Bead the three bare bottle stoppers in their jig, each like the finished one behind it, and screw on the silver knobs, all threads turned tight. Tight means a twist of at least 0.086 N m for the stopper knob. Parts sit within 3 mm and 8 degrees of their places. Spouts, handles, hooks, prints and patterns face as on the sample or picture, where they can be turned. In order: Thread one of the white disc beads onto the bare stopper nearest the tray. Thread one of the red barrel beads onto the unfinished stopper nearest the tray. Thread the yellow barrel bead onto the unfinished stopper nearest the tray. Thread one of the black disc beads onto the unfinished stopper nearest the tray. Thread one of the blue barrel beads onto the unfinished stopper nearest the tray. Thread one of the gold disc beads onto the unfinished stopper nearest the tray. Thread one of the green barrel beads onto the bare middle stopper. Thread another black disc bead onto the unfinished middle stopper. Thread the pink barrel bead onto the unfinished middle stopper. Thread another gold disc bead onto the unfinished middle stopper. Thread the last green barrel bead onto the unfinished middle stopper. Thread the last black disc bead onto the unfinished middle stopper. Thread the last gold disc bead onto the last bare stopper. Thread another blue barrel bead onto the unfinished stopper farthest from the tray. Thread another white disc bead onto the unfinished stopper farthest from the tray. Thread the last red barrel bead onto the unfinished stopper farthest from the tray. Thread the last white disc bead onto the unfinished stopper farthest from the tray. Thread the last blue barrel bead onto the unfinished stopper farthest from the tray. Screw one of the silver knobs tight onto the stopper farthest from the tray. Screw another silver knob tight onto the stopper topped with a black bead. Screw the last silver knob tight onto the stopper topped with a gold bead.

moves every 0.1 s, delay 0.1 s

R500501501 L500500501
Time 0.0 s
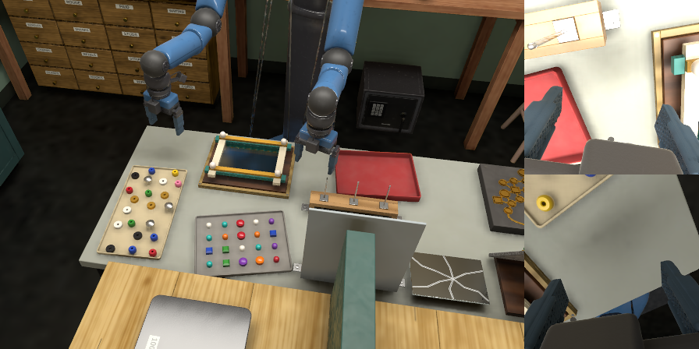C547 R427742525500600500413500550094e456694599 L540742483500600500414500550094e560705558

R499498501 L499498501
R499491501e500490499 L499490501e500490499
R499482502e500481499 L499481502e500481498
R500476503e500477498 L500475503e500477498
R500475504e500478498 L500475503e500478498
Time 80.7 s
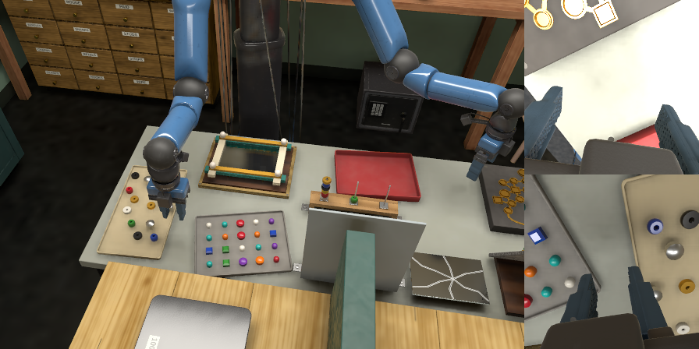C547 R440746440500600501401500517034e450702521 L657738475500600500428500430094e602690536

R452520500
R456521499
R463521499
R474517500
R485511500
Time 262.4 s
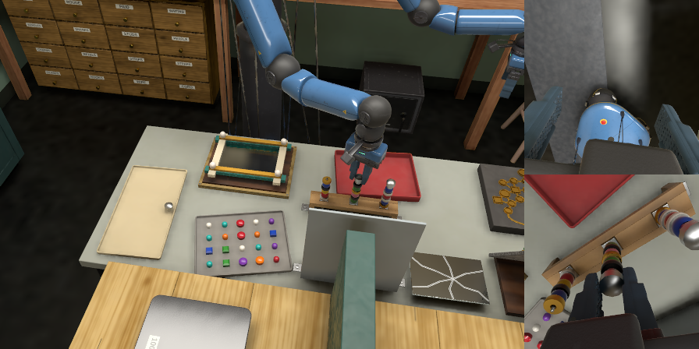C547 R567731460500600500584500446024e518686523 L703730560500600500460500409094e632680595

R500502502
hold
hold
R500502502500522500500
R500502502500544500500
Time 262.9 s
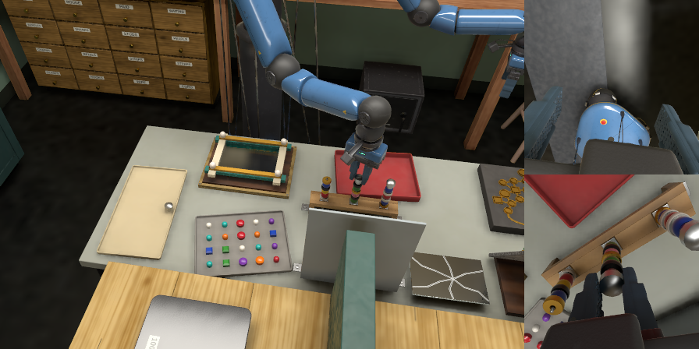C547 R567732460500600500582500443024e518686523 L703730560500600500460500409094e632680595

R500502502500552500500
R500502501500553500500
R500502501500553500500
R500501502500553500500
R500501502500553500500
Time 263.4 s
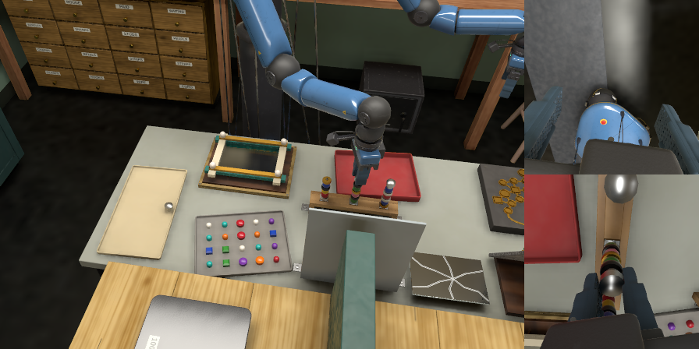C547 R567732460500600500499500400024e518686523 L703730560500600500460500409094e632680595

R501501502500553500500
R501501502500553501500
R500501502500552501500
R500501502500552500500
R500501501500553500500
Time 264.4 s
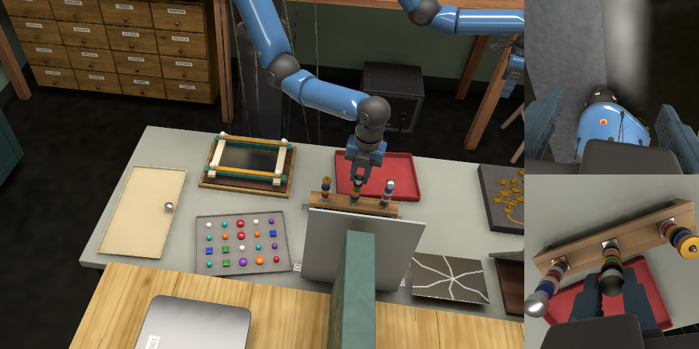C547 R567732460501600500409501542024e518686523 L703730560500600500460500409094e632680595

R500501502500553500500
R500501502500552500500
R500501502500552501500
R500501502500553501500
R500501502500553500500
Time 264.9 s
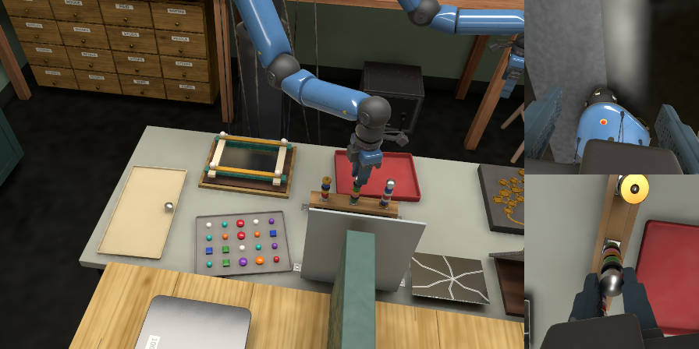C547 R567732460500600500486500599024e518686523 L703730560500600500460500409094e632680595

R500501502500552500500
R500501502500548500500
R500501502500530500500
R500501502500511500500
hold
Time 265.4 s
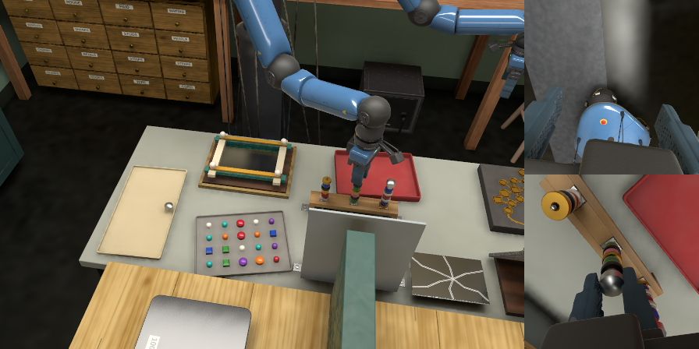C547 R567732460500600500559500581024e518686523 L703730560500600500460500409094e632680595

hold
R500501502500500501510
R500501502500500501508
hold
hold
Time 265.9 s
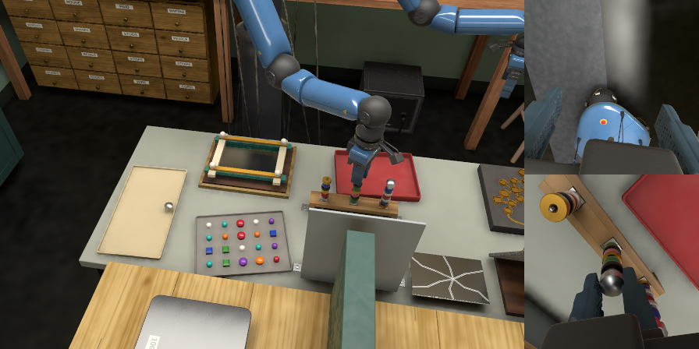C547 R567732460500600499560501580024e518686523 L703730560500600500460500409094e632680595

hold
hold
hold
R501503501
R501506501500496500500
R500505502500476500500
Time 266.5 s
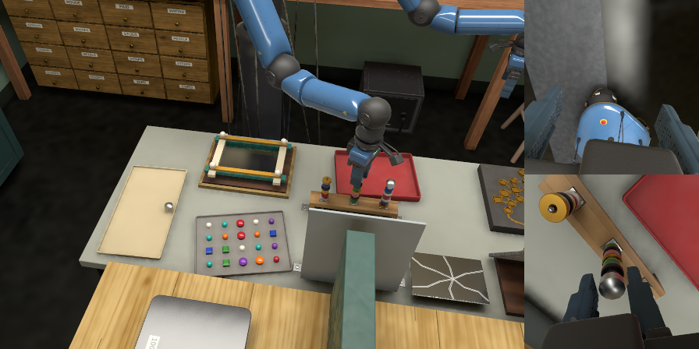C547 R567733460500600500559500581032e518686523 L703730560500600500460500409094e632680595

R500501502500456500500
R500500502500447500500
R500500501500445500500
R500500501500445500500
R501500502500445500500
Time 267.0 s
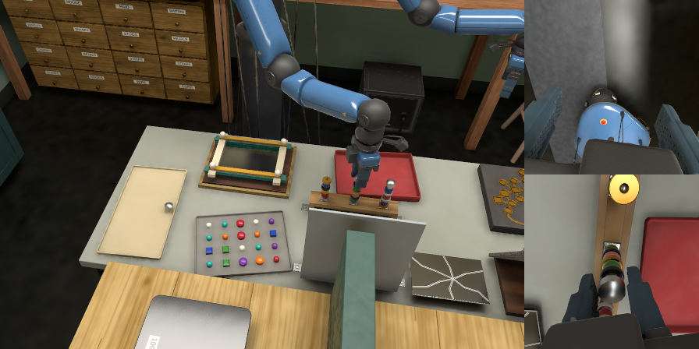C547 R567734460500600500477500597032e518686523 L703730560500600500460500409094e632680595

R501500502500445500500
R500500502500445500500
R500500502500445500500
R500500502500445500500
R501500502500445500500
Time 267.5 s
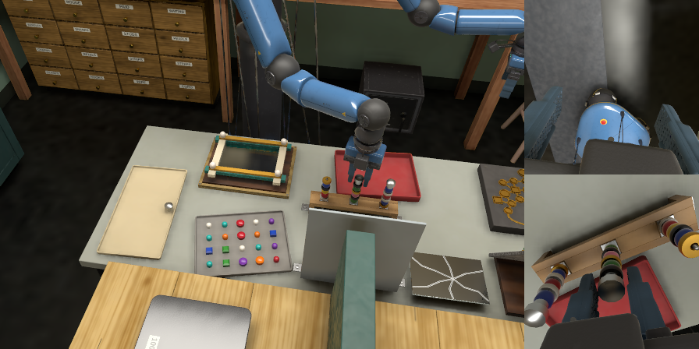C547 R567734460500600500404500529032e517686523 L703730560500600500460500409094e632680595

R500500501500445500500
R500500501500445500500
R501500502500445500500
R501501502500445500500
R500500502499445500500
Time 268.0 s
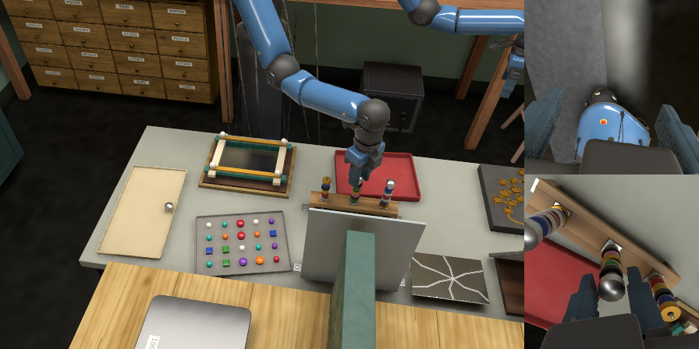C547 R567734460500600500426500432032e517686523 L703730560500600500460500409094e632680595

R500500502499445500500
R500500502500445501500
R500500502500445501500
R501500502500445500500
R501501502500445500500
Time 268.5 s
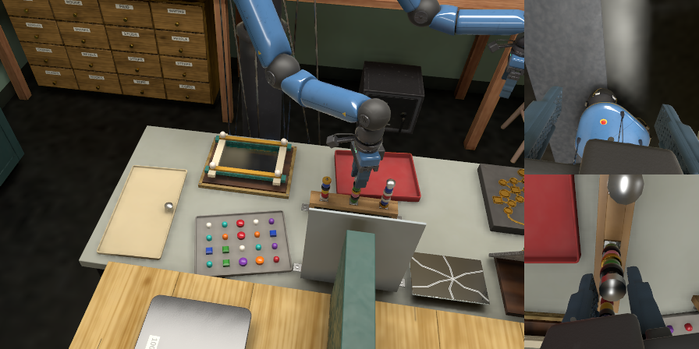C547 R567734460500600500521500402032e518686523 L703730560500600500460500409094e632680595

R500500501500445500500
R500500501500445500500
R500500502500445500500
R500500502500445500500
R500500502500448500500
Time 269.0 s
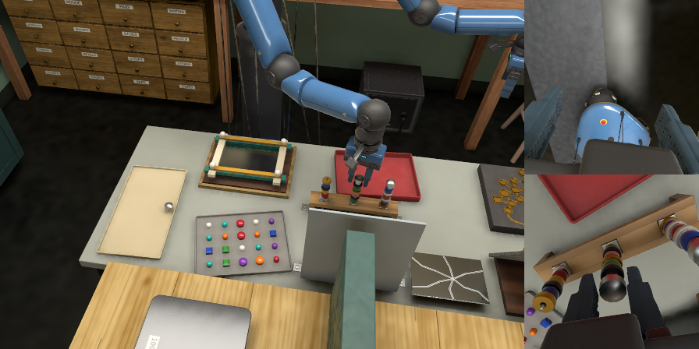C547 R567734460500600500595500469032e518686523 L703730560500600500460500409094e632680595

R501500501500468500500
R501500501499489500500
hold
R500501502500500500483
R500500502
hold
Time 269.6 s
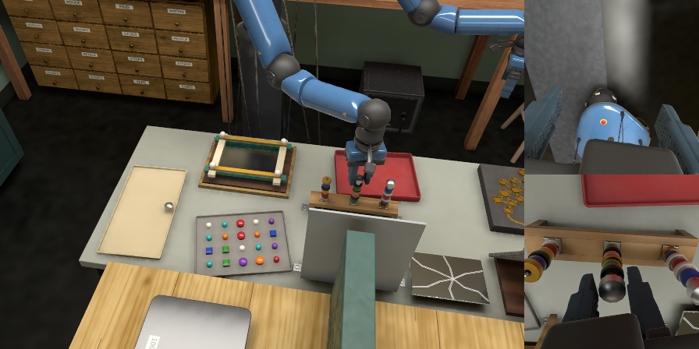C547 R567734460500600500600500508032e518686523 L703730560500600500460500409094e632680595

hold
hold
hold
R500500502500504500500
R500500502500523500500
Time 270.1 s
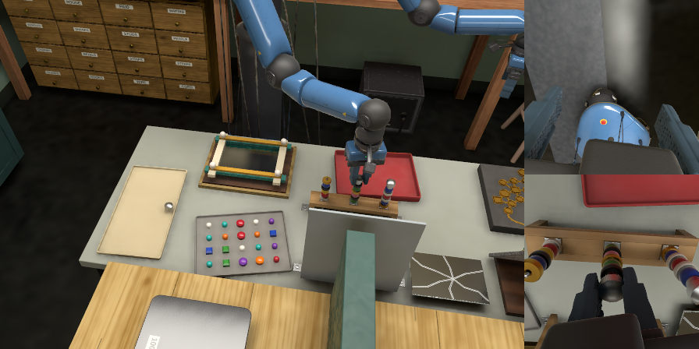C547 R567734460500600500600500508024e518686523 L703730560500600500460500409094e632680595

R500500502500544500500
R500500502500553500500
R500500502500555500500
R500500502500555500500
R500500502500555500500
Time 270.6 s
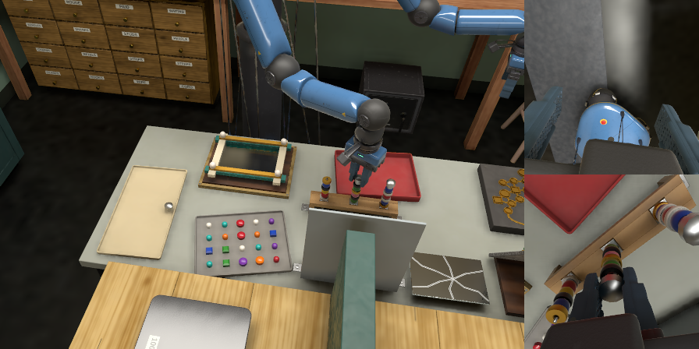C547 R567734460500600500571500429024e517686523 L703730560500600500460500409094e632680595

R501500502500555501500
R501500502500555501500
R500500502500555500500
R500500502500555500500
R500500501500555500500
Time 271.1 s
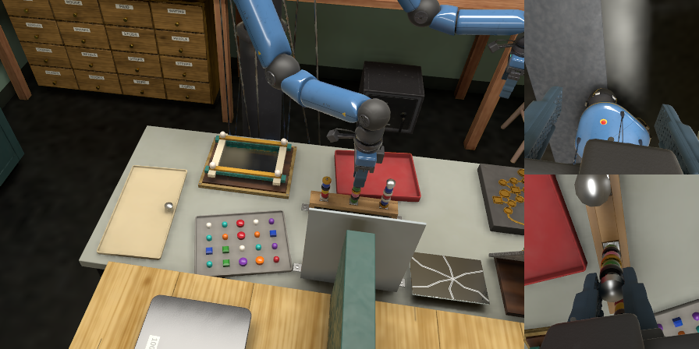C547 R567734460500600500475500403024e517686523 L703730560500600500460500409094e632680595

R500500502500555501500
R500500502500555501500
R500500502500555500500
R500500502500555500500
R500500502500555500500
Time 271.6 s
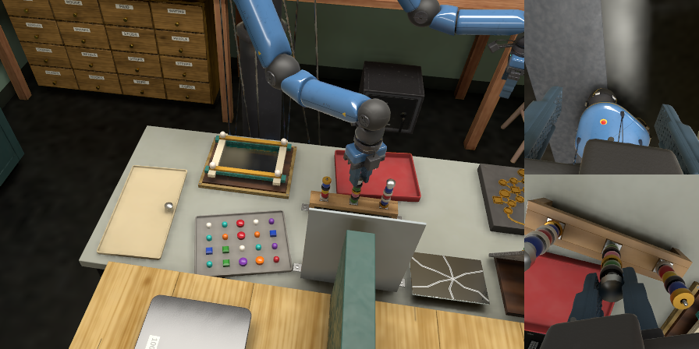C547 R567734460500600500404500473024e518686523 L703730560500600500460500409094e632680595

R500500502500555501500
R500500502500556501500
R499500502500555500500
R499500502500555500500
R500500502500555500500
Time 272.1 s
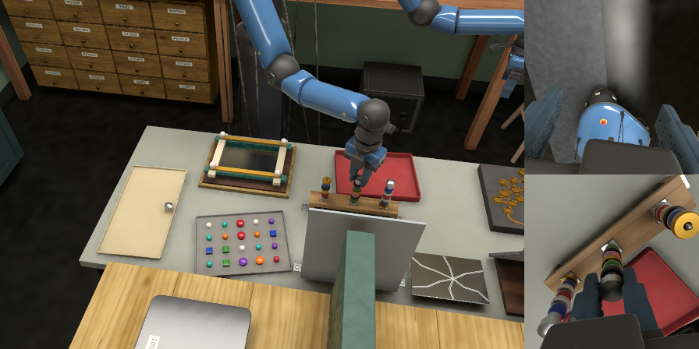C547 R567734460501600500428501570024e517686524 L703730560500600500460500409094e632680595

R500500502500555501500
R500500502500555501500
R500500502500555500500
R500500502500555500500
R500500502500551500500
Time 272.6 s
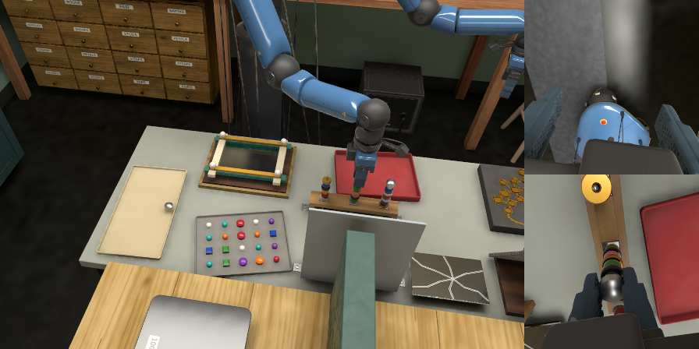C547 R567734460500600500524500597024e517686524 L703730560500600500460500409094e632680595

R500500502500532500500
R500500502500512500500
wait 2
R500500502500500500510
R500500502500500500507
hold
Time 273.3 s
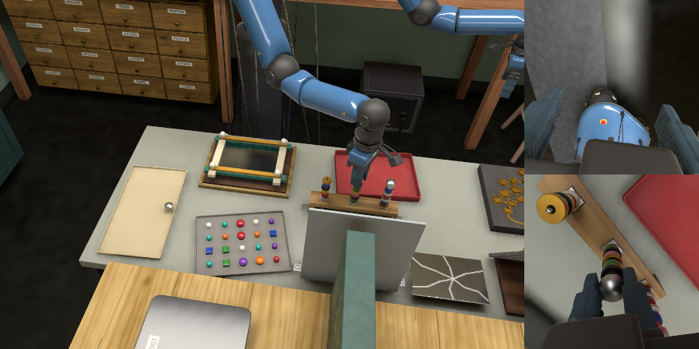C547 R567734460500600499560500580024e517686524 L703730560500600500460500409094e632680595

hold
hold
hold
R501500501500496500500
R501500501500477500500
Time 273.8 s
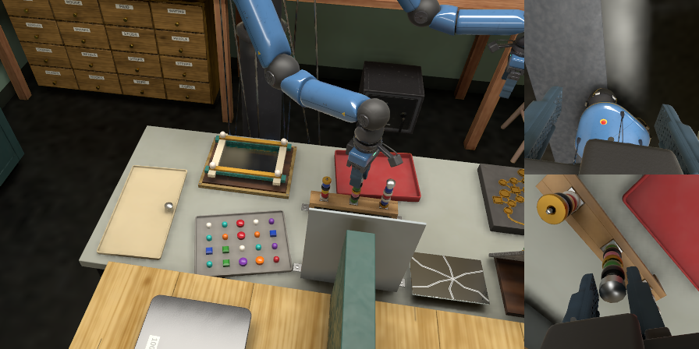C547 R567734460500600500559500581031e517686524 L703730560500600500460500409094e632680595

R500500502500456500500
R500500502500447500500
R500500502500445500500
R500500502500445500500
R501500502500445500500
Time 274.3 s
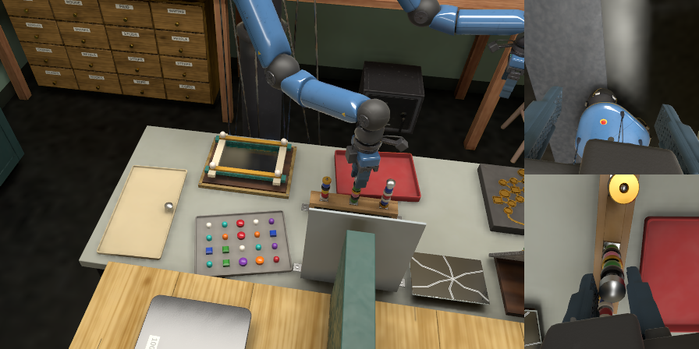C547 R567734460500600500477500597031e517686523 L703730560500600500460500409094e632680595

R501500502499445500500
R501500502499445500500
R500500502500445501500
R500500501500445501500
R500500501500445500500
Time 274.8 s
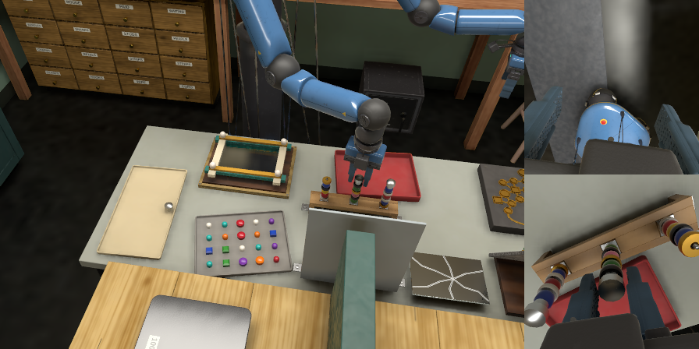C547 R567734460500600500405500530031e518686523 L703730560500600500460500409094e632680595

R500500501500445500500
R500500502500445500500
R500500502500445500500
R500500502500445500500
R501500502500446500500
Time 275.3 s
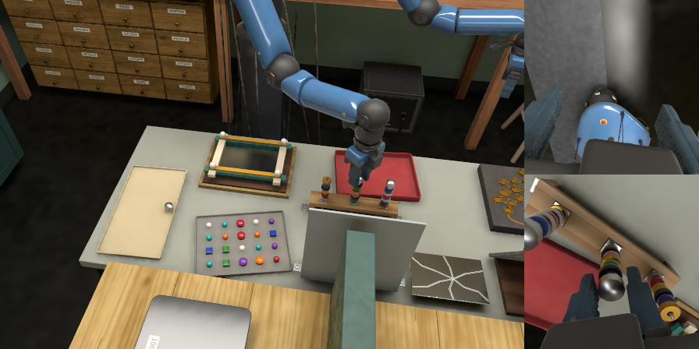C547 R567734460500600500426500432031e517686523 L703730560500600500460500409094e632680595

R501501502500445500500
R501501502500445500500
R500500502499445500500
R500499501499445500500
R500500502500445500500
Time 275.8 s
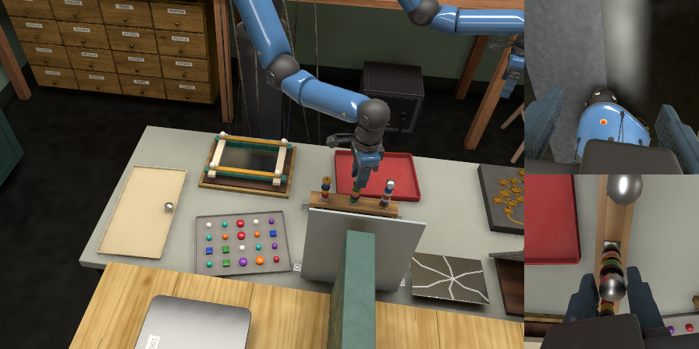C547 R567734460500600500521500402031e517686523 L703730560500600500460500409094e632680595

R500500502500445500500
R500500502500445500500
R501500501500445500500
R501500501499445500500
R500500502499445500500
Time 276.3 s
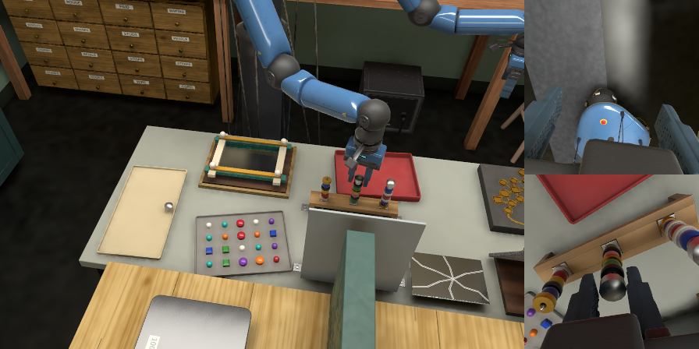C547 R567734460500600500595500469031e518686523 L703730560500600500460500409094e632680595

R500501502500445500500
R500500502500449500500
R500500502500468500500
hold
hold
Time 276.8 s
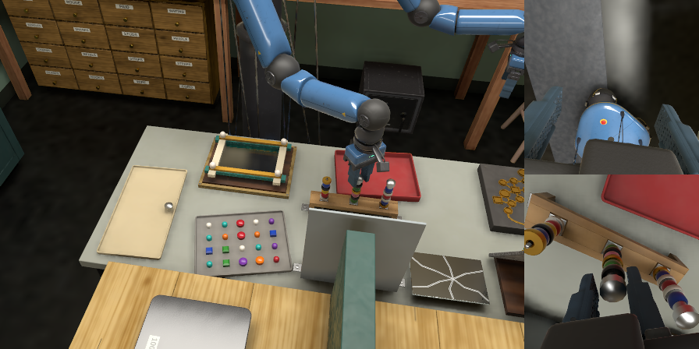C547 R567734460500600500588500547031e517686523 L703730560500600500460500409094e632680595

R501500501499500500483
hold
hold
R500500502
R500500502500504500500
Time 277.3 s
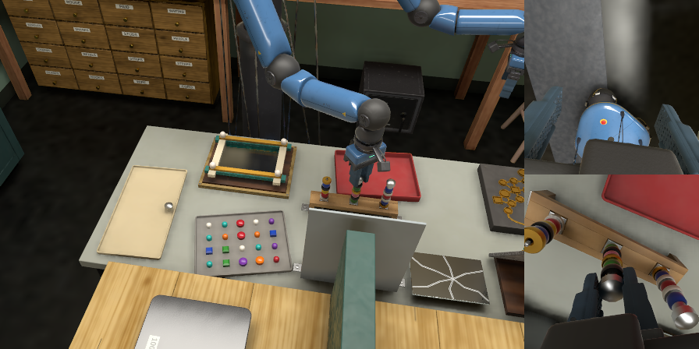C547 R567734460500600500588500547024e518686523 L703730560500600500460500409094e632680595

R500500502500523500500
R500500502500544500500
R500500502500553500500
R500500502500555500500
R500500502500555500500
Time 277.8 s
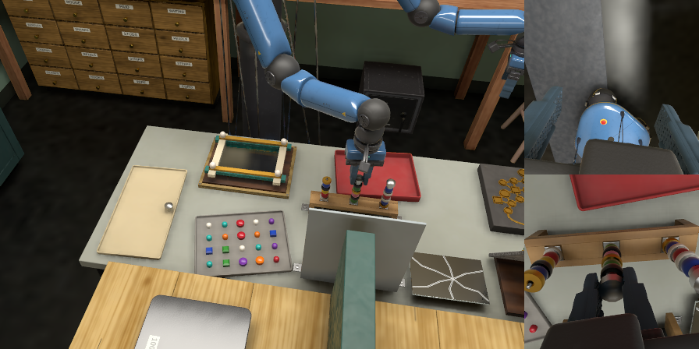C547 R567734460500600500599500483024e517686524 L703730560500600500460500409094e632680595

R500500502500555500500
R500500502500555500500
R500500502500555500500
R500500502500555500500
R500500502500555500500
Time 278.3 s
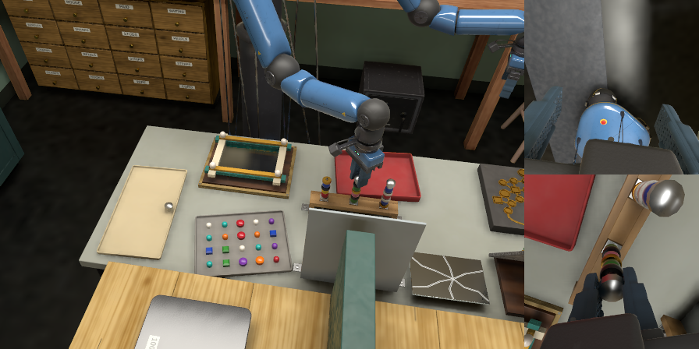C547 R567734460500600500535500407024e517686524 L703730560500600500460500409094e632680595

R500500501500555500500
R500500501500555500500
R500500501500555500500
R500500502500555501500
R500500502500555501500
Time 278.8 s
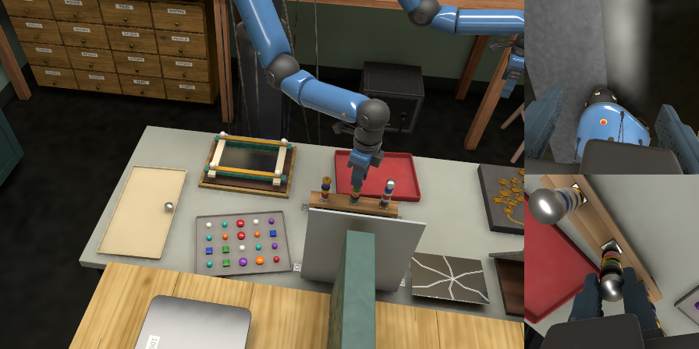C547 R567734460501600500437500422024e517686523 L703730560500600500460500409094e632680595

R500500502500555500500
R500500502500555500500
R500500501500555501500
R500500502500555501500
R500500502500555501500
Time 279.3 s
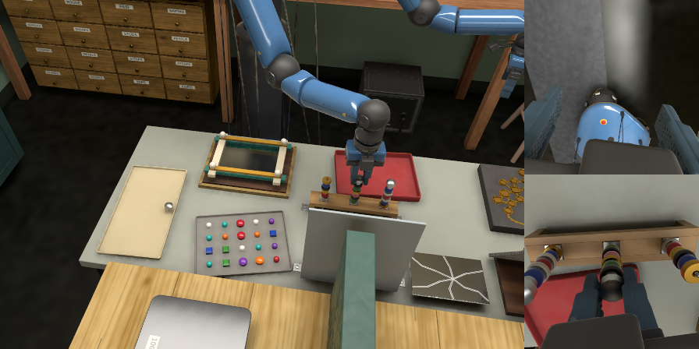C547 R567734460500600500401500515024e518686523 L703730560500600500460500409094e632680595

R500500502500555500500
R500500502500555500500
R500500502500555501500
R500500502500554501500
R499500502500555501500
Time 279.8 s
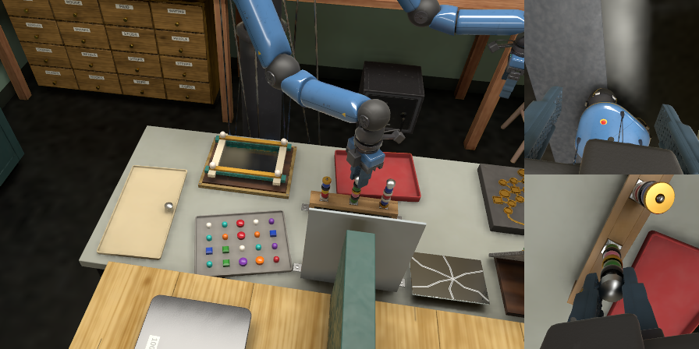C547 R567734460500600500463500593024e518686523 L703730560500600500460500409094e632680595

R499499502500555500500
R500499502500555500500
R500500502500551500500
R500500502500532501500
hold
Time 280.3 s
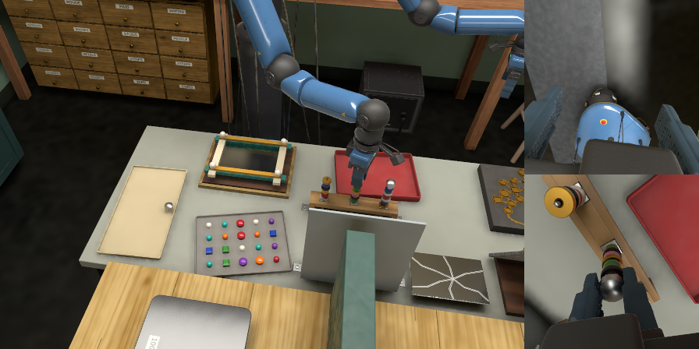C547 R567734460501600500556500583024e517686523 L703730560500600500460500409094e632680595

hold
R500499502500500500500
hold
hold
hold
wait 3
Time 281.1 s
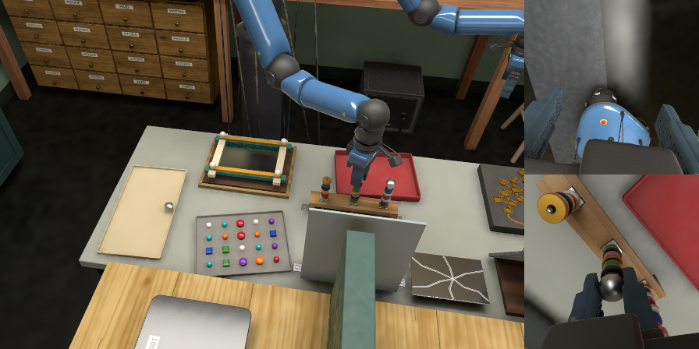C547 R567734460500600500559500581024e517686523 L703730560500600500460500409094e632680595

hold
R501499502500500500510
R501499502500500500507
hold
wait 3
R500500502500488500500
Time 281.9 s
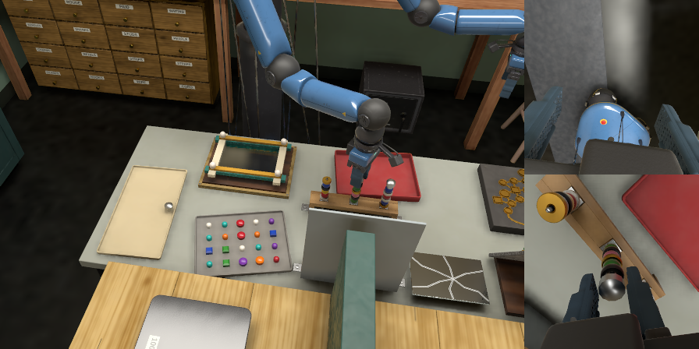C547 R567733460500600500559500581031e518686523 L703730560500600500460500409094e632680595

R500500502500466500500
R500501502500450500500
R500501502500446500500
R500500501499445500500
R500500501499445500500
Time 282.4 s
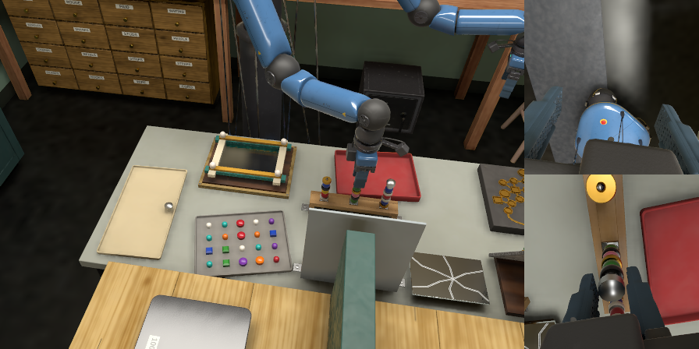C547 R567734460500600500499500600031e518686523 L703730560500600500460500409094e632680595

R500500502500445500500
R500500502500445501500
R500500502500445500500
R501500502500445500500
R501500502500445500500
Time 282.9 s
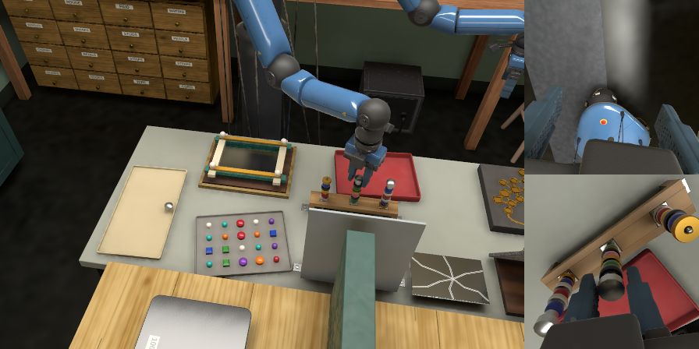C547 R567733460500600500413500549031e518686523 L703730560500600500460500409094e632680595

R501500502500445500500
R500500501500445500500
R500500501499445500500
R500500502499445500500
R500500502500445500500
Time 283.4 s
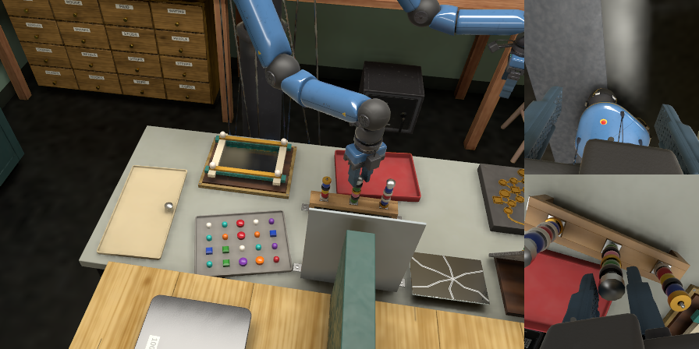C547 R567733460500600500414500449031e517686523 L703730560500600500460500409094e632680595

R500500502500445501500
R500500502500445501500
R501500502500445500500
R501500501500445500500
R500500501500445500500
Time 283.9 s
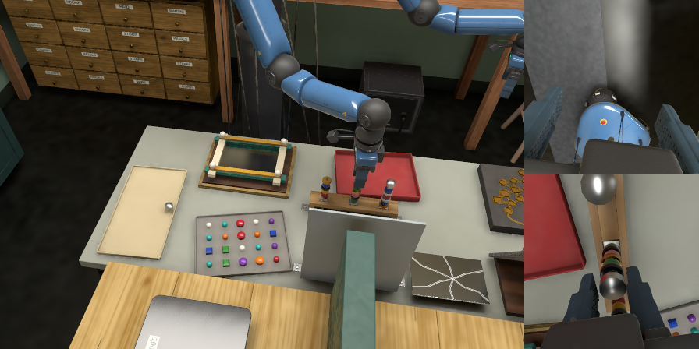C547 R567733460500600500500500400031e518686523 L703730560500600500460500409094e632680595

R500500502500445500500
R500500502500445500500
R500501502499445500500
R501500502499445500500
R501500502500445500500
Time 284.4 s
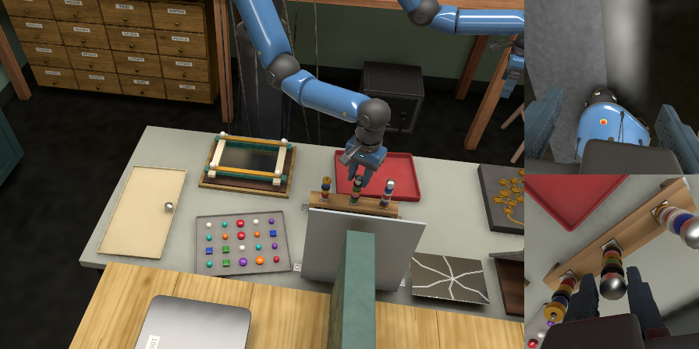C547 R567733460500600500586500450031e518686523 L703730560500600500460500409094e632680595

R500500501500446500500
R500500501500445500500
R500500502500457500500
R500500502500480500500
R500500502500495500500
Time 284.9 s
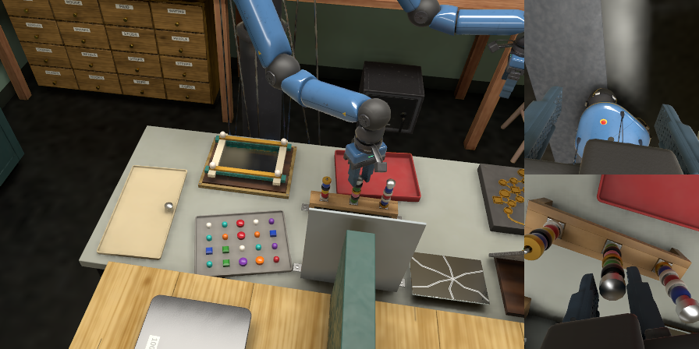C547 R567733460500600500590500543031e518686523 L703730560500600500460500409094e632680595

hold
R501500502500500500483
hold
hold
hold
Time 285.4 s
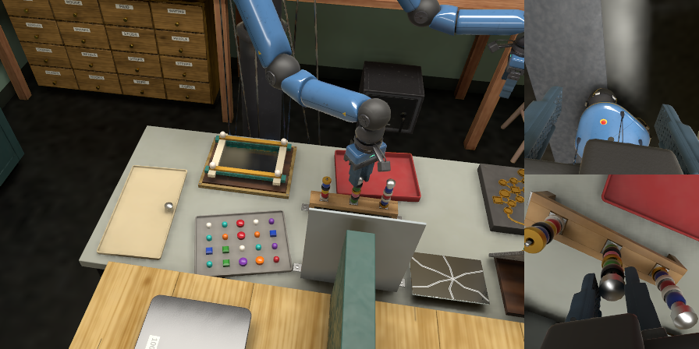C547 R567733460500600500588500547024e518686523 L703730560500600500460500409094e632680595

hold
hold
R500501502499513500500
R500501502499535500500
R500501501500550500500
R500501501500554500500
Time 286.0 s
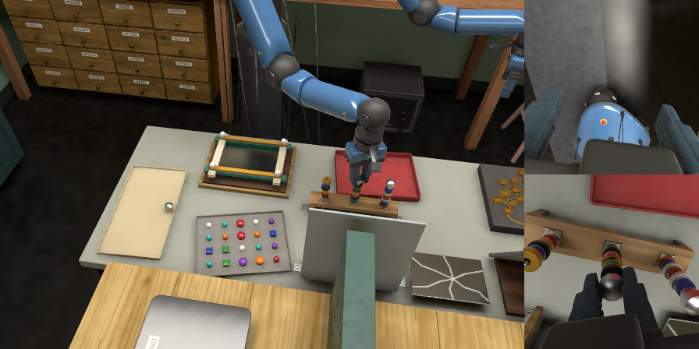C547 R567733460500600500599500514024e518686524 L703730560500600500460500409094e632680595

R500500501500555500500
R500500502500555501500
R500500502500555501500
R500500502500555501500
R500500502500555500500
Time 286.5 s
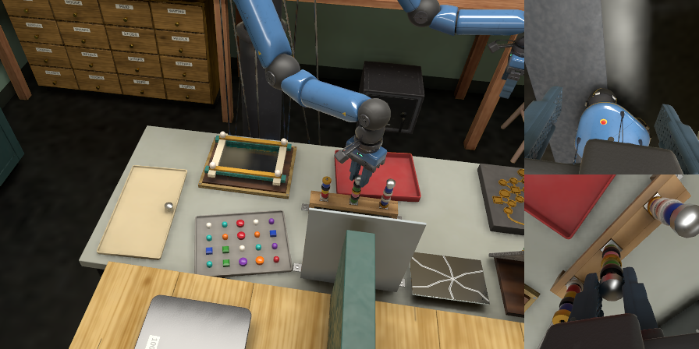C547 R567733460500600500562500422024e518686523 L703730560500600500460500409094e632680595

R499500502500555500500
R499500502500554500500
R500500502501555501500
R500500502501555501500
R500500502500555501500
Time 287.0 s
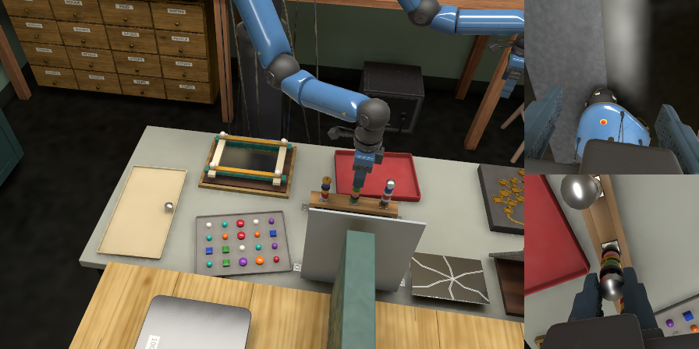C547 R567733460500600500464500407024e517686523 L703730560500600500460500409094e632680595

R500500502500555500500
R500500502500555500500
R500500502500555500500
R500500502500555500500
R500500502500555500500
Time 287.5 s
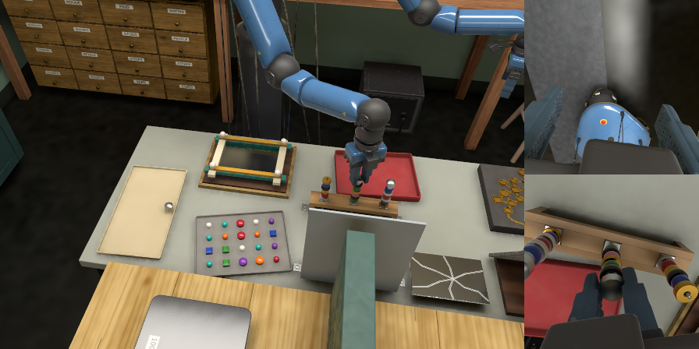C547 R567733460500600500401500484024e518686523 L703730560500600500460500409094e632680595

R500500502500555500500
R500500502500555500500
R500500502500555500500
R500500502500555500500
R500500502500555500500
